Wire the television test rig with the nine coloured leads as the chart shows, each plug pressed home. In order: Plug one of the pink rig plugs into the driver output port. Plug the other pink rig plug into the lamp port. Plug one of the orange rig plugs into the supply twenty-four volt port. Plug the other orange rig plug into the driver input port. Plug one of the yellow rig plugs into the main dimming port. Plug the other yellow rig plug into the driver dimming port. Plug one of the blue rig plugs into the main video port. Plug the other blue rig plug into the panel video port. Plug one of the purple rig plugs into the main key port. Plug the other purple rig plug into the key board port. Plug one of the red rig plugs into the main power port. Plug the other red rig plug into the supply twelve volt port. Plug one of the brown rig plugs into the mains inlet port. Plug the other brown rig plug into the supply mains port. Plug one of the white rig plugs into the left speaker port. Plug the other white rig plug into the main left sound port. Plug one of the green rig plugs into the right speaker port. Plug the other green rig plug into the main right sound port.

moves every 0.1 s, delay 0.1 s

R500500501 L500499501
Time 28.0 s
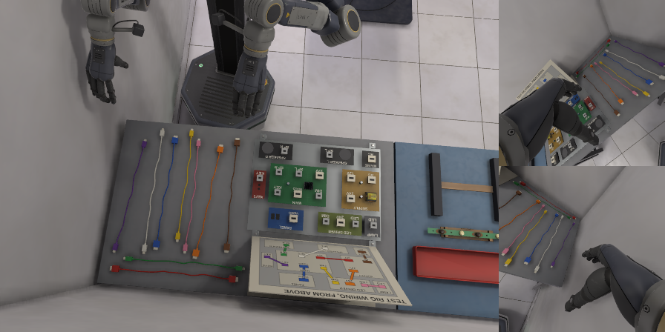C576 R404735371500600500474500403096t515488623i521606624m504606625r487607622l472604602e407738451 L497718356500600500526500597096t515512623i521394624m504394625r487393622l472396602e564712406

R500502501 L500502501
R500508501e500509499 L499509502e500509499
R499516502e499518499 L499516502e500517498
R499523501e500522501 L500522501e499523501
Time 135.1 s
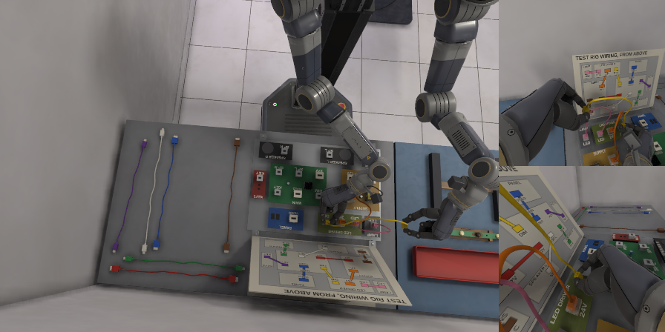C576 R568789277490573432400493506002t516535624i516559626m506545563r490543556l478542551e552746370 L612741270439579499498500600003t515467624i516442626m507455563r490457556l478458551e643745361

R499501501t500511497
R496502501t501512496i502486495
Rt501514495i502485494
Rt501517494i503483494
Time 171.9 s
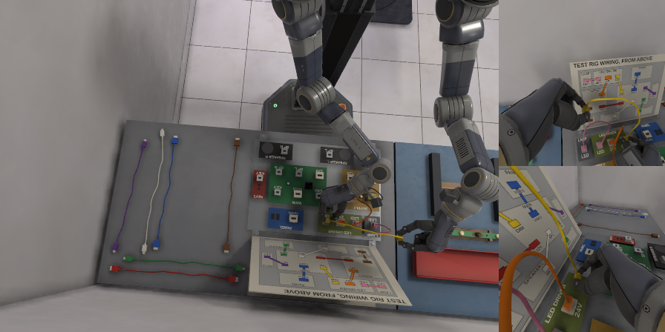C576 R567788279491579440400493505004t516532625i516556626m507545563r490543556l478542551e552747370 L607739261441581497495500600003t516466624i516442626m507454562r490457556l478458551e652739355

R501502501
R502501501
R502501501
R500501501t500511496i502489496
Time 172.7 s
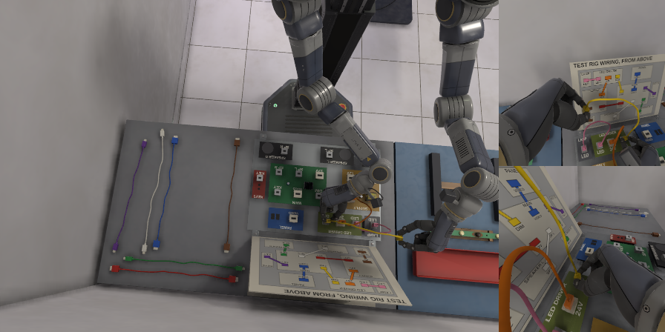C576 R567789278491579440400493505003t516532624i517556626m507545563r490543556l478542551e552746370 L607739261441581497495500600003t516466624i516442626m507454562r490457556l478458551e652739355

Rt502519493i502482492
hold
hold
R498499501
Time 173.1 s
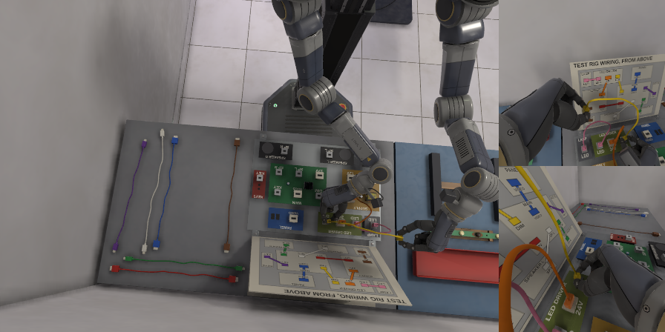C576 R568789278492579440400493505002t515533624i520556626m507545563r490543556l478542551e553746370 L607739261441581497495500600003t516466624i516442626m507454562r490457556l478458551e652739355

R498498502
R497498501t503516495i499484493
R498498501t503510498i498489496
Rt503508498i498491497
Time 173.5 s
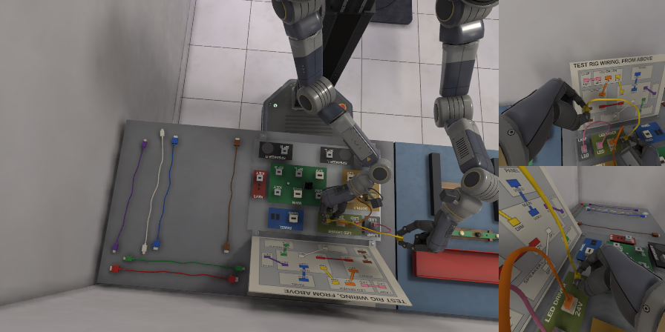C576 R567789278491580440400493505002t515533624i518556626m507545563r490543556l478542551e552747370 L607739261441581497495500600003t516466624i516442626m507454562r490457556l478458551e652739355

Rt503509498
R499500501
R499501501t501509498
hold
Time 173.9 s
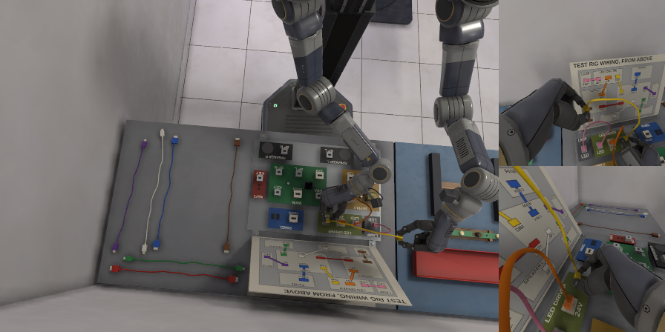C576 R567789278491579440400493506003t517532625i516557626m507545563r490543556l478542551e552747370 L607739261441581497495500600003t516466624i516442626m507454562r490457556l478458551e652739355

R500501501t500510497i502490496
Rt500512496i502488495
R499501501t500514496i502486495
Rt501516495i503485494
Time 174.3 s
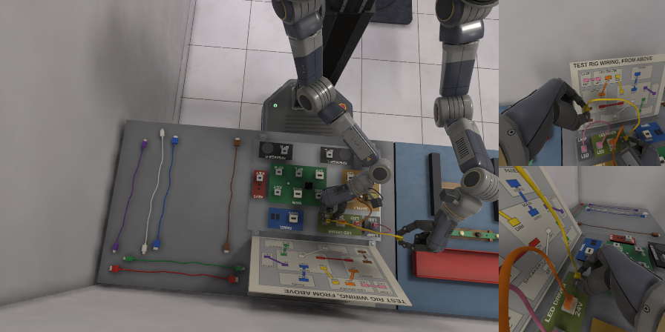C576 R567789278491579440400493505003t516532624i516556625m507545563r490543556l478542551e552746370 L607739261441581497495500600003t516466624i516442626m507454562r490457556l478458551e652739355

Rt501517494i503483493
Rt501520493i504479491
R499501501503500500500t502529487i505471485
R499501500506499500500t502530487i506470485
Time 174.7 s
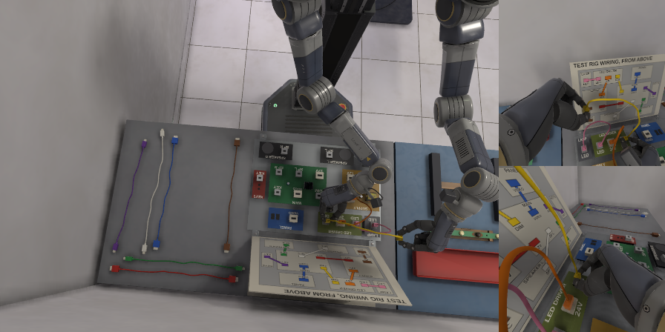C576 R567789279491580440400493505002t517533624i516556625m507545563r490543556l478542551e552747370 L607739261441581497495500600003t516466624i516442626m507454562r490457556l478458551e652739355

R499501500508498500500t502530487
R500502501508498500500i506470484
R499503501508499500500
R499504501508499500500
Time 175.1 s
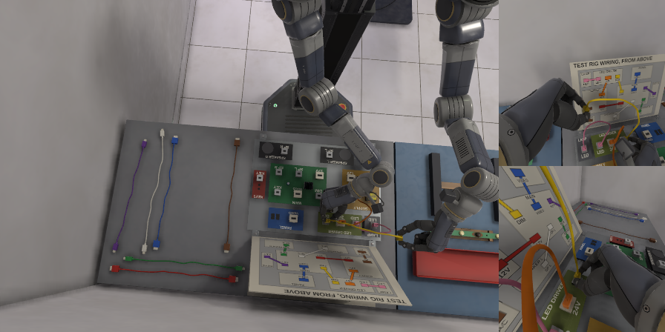C576 R567789278492586449400492502002t517534624i516556626m507545563r490543556l478542551e553745368 L607739261441581497495500600003t516466624i516442626m507454562r490457556l478458551e652738355

R499504501506499500500
hold
hold
hold
R499506502501499499500
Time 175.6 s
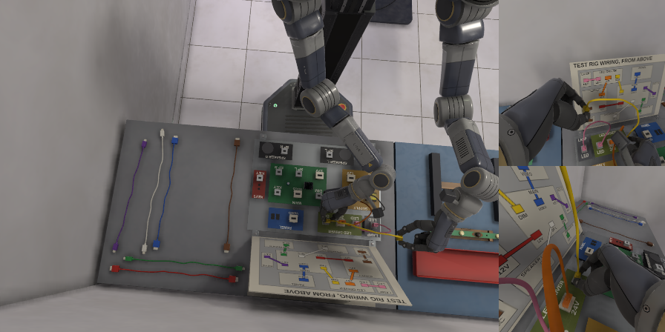C576 R567789278492588454400492501002t517534624i516556626m507545563r490543556l478542551e554743366 L607739261441581497495500600003t516466624i516442626m507454562r490457556l478458551e652739355

R498507502501498499500 Lt500492498
R498508503
R498509503
R499510502
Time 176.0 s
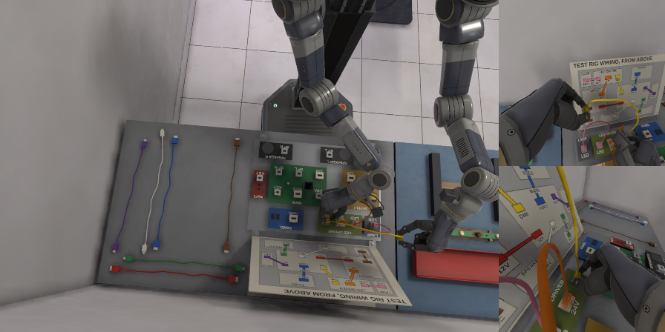C576 R567790278494588453400493499002t517534624i516556625m507545563r490543556l478542551e554744367 L607739261441581497495500600003t515467624i516442626m507454562r490457556l478458551e652738355

R499510502
R499508502t500529487
hold
hold
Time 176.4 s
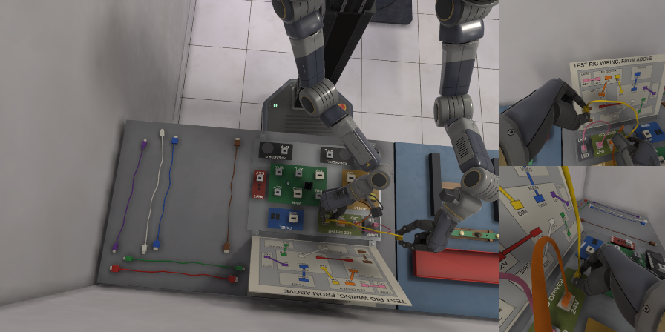C576 R567791278494588454400492499001t517534624i516556626m507545563r490543556l478542551e554744367 L607739261441581497495500600003t515467624i516442626m507454562r490457556l478458551e652738355

R499503501t499522492i504476489
R499499501t499508498i501491497
R499499500t500499500i500501500
R500499500t500498500i499502500
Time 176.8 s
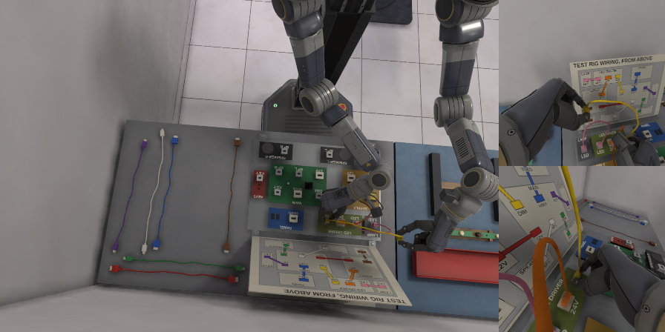C576 R567791279494589454400493499002t517533624i517557626m507545563r490543556l478542551e554744367 L607740261441581497495500600003t515467624i516442626m507454562r490457556l478458551e652738355

R500496501t501497500i500503500
R499490501t500496500i499503500
R499479501500499500500t499492500i499511499m500499505r500499502l501498502
R499469501500498500500t498494500i499510499m500499504r500498506l501497503
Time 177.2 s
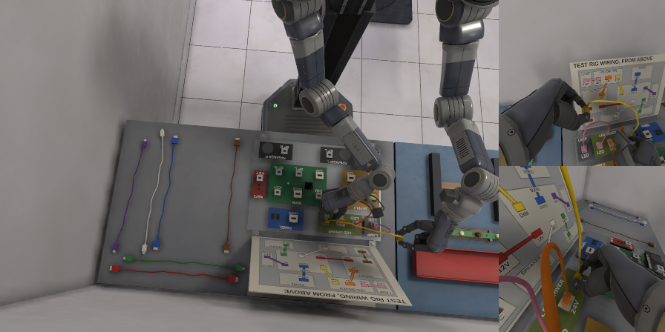C576 R568789278494589455400493499007t517530624i516561626m507545563r490543556l478542551e554744366 L607739261441581497495500600003t515467624i516442626m507454562r490457556l478458551e652739355

R498459501500495500500i500507499m500499507r500499504l500498505 Lt502491497
R498452501501491500500i500501500r500499503l500499504 L498499502500499500500
R498449501501488500500m499500506r500500502 L495500505500497500500
R497449501501486500500m500500502l501500502 L491501509499494500500
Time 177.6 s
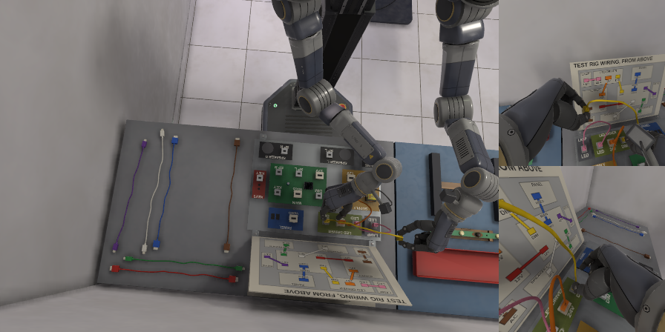C576 R567772278498589455401493491017t515524624i515570625m507543570r490541561l478539556e552745367 L607739261441580497494500600003t516466624i516442626m507454562r490457556l478458551e652739355

R495453502501485500500m500500502r500500502l501500502 L485503515499489501500
R490458503501484500500m500500502r500500502 L480505520499485501500
R480471506502483500500r500500502l500500502 L477505522498483500500
R470484508502483500500r500500502 L476504522498483500500t501489497i502511496
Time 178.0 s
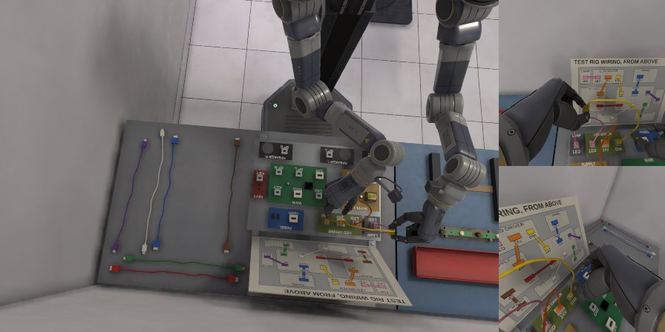C576 R566751279508590458406494468017t515524624i515569625m507543573r490541564l479539558e548746366 L601741267441580487479501598003t516466624i516442626m507454562r490457556l478458551e648745361

R464493510502483500500 L475505523499483500500t501487496i502513495
R462496511501483500500r500499501 L476505522499482500500t501485495i502515494
R462496511501482500500 L477505522498482500500t502483494i503517494
R463496511502482500500 L477505522498482500500t502481493i503518493
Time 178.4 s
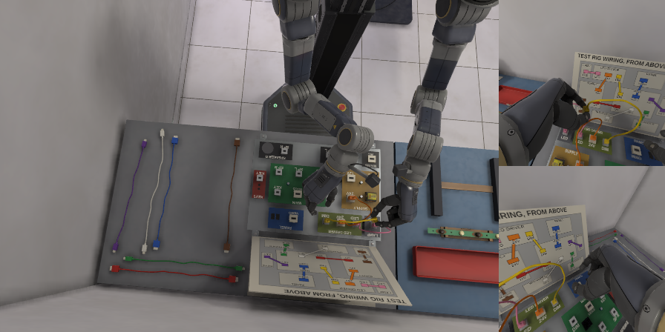C576 R551746283519591464417495444017t515524624i515569625m506543574r490541565l478539560e539751372 L591743275447579469453503588003t515466624i516443626m507454562r490457556l478458551e640751368

R463496511502483500500 L477505522499482501500t502480493i503519492
R463496511501483500500 L477505521498482501500i503520492
R463496511501482500500 L477505521498483500500t503481493
R463496510502482500500 L477505522499483500500t502484495i502517494e481494491
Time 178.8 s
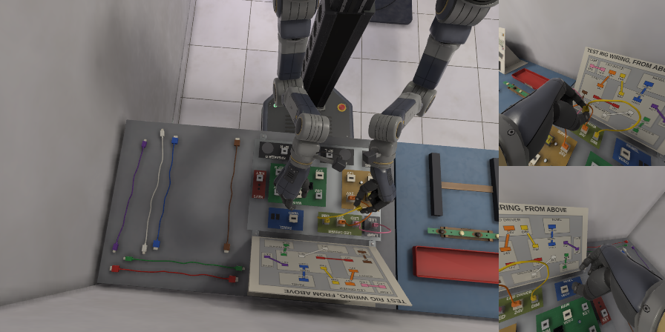C576 R535745287528592473435497424017t515524624i515569625m506543574r490540566l478539560e531754377 L581746284457577454431505572002t515466624i516443626m507455562r490457556l478458551e632752371

R464496510502483500500 L477505522499482500500t503490497i498511496
R466496510501484500500 L477505521498482500500t504488496i499513495
R474497508501487500500 L477505521498482501500t504486495i502515494
R484498506501492500500 L478507520499482501500t503483494i503517493
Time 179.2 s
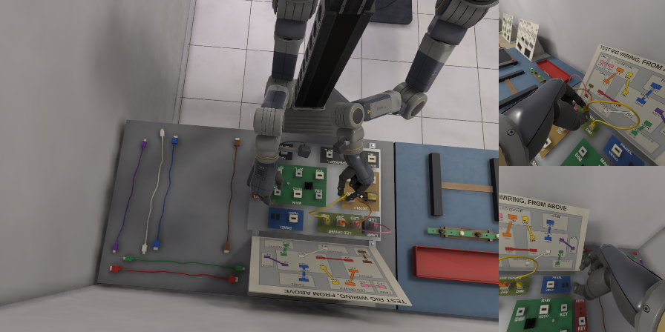C576 R519743292534592483457499409017t515524624i515569625m506543574r490540566l478539560e525754375 L570748293471576442414507551002t516466624i516442626m507455562r490457556l478458551e622749367

R493498503500496500500 L482514517499483501500t502485495i502515494
L487523513499484501500t501487496i502513496
L493535508499485500500t501489497i501511497
L497544504499485500500t501490497i501510497
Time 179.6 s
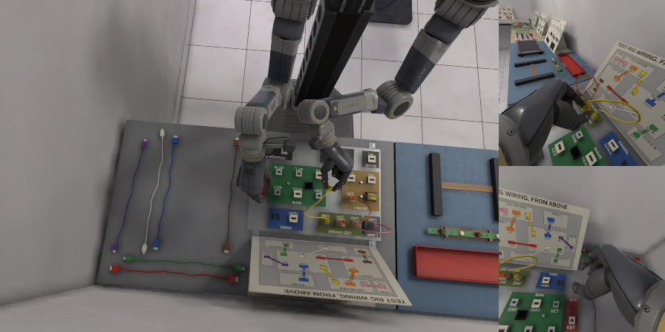C576 R514743293536592487465500406017t515524624i515569625m506543574r490540566l478539560e522753374 L562755299487574434404506526002t516466624i516442626m507455562r490457556l478458551e610745367

L499546501499487501500t501489496i502513495
L500544501499490501500t501487495i502515494
L501539502500494501500t502484495i503516494
L501532501500497501500t502482494i503517493
